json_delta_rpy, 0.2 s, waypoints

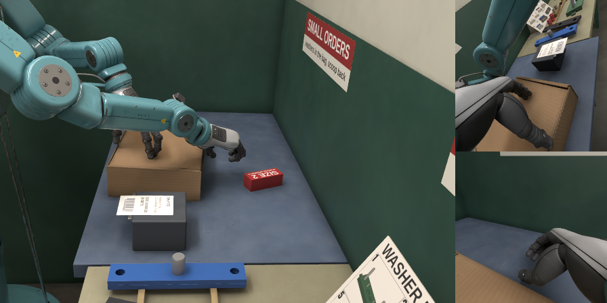R 642 -50 61, 15 58 -80, 98 -19 4, 30, tips 15 24 124, 21 69 125, 4 69 125. L 423 -55 96, -3 5 -100, -73 69 5, 92, tips 15 7 124, 21 -101 126, 5 -100 126. Base. Camera 372 -1062 561, 24 87 -42, 97 -24 7

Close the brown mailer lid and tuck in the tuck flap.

{"right": {"position": {"x": -0.9, "y": 0.3, "z": 0.8}, "rotation": {"roll": -0.1, "pitch": -0.2, "yaw": 0.1}, "grip": 0.32, "thumb": {"thumb_x": -0.2, "thumb_y": -0.8, "thumb_z": 0.0}, "index": {"index_x": 0.7, "index_y": -1.2, "index_z": -0.6}, "middle": {"middle_x": 0.0, "middle_y": -0.5, "middle_z": 0.3}}, "left": {"position": {"x": -2.4, "y": -1.5, "z": -4.0}, "rotation": {"roll": 0.5, "pitch": 0.8, "yaw": -0.1}, "thumb": {"thumb_x": -0.1, "thumb_y": 0.1, "thumb_z": 0.0}, "index": {"index_x": 0.1, "index_y": 0.1, "index_z": 0.0}, "middle": {"middle_x": -0.2, "middle_y": 1.1, "middle_z": 0.7}}, "base": {"forward": -0.3, "left": -0.1, "turn_left": 0.0}}
